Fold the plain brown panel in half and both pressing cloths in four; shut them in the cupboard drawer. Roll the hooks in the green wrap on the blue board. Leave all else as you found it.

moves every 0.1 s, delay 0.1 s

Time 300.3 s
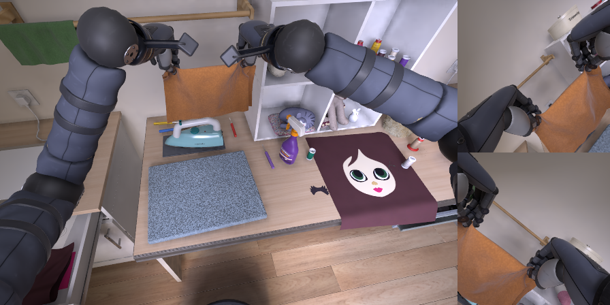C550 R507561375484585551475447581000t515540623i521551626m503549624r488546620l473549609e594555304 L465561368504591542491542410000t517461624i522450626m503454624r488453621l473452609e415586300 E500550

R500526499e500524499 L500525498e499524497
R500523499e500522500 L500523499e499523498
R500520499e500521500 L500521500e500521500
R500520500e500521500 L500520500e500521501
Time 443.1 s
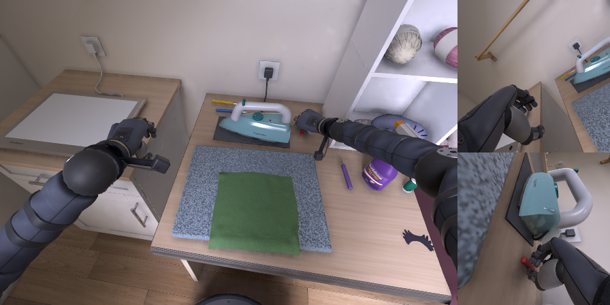C550 R575649407526576560417486554008t516539622i521562625m504563624r487559621l473561609e594575300 L447600341499590543500543410039t515480624i521426625m504426625r487425622l472423610e387604258 E500550

R500497500
R500495500
R500494499
R499493498
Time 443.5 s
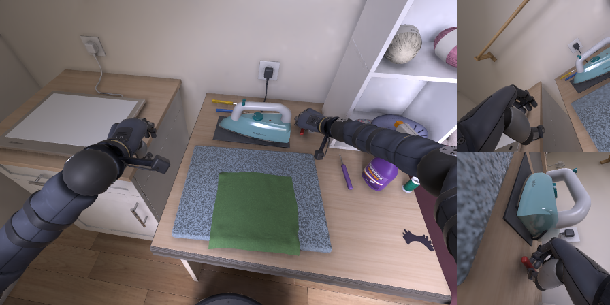C550 R575647407526576560417486554005t515540622i520563625m504559623r487558621l473560609e595573300 L447600341499590543500543410039t515480624i521426625m504426625r487425622l472423610e387604258 E500550

R499489494
R498484489
R497482487i500489497m500499501r500499500l500499500
R496483485
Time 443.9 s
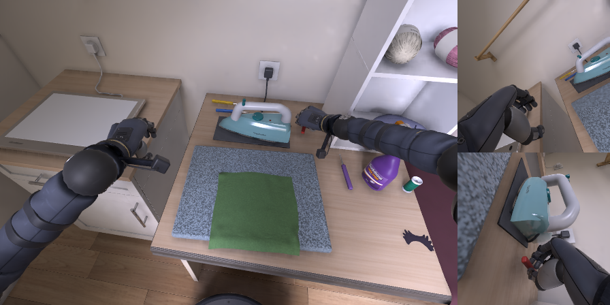C550 R574641403526576560417486554005t515540622i521563625m504558623r487558621l473560609e601566298 L447600341499590543500543410039t515480624i521426625m504426625r487425622l472423610e387604258 E500550

R495483477
R494484468t502511497i500488496m500498500r500499500l500499500
R493485464
R493485464e521479483
